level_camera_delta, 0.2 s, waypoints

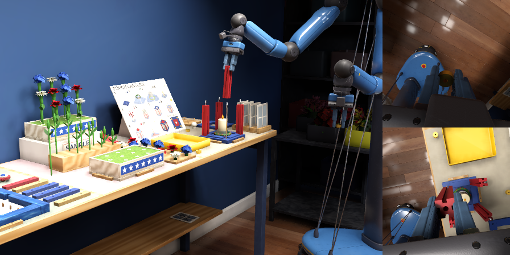R 176 227 2424, -21 95 -21, -80 -4 59, 25. L 595 417 2044, -5 100 -4, -95 -3 31, 24. Base. Camera 1425, 0 21 98, 100 0 0

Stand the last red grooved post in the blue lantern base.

R501511498500501500491 L501500499500499500477 B500500500
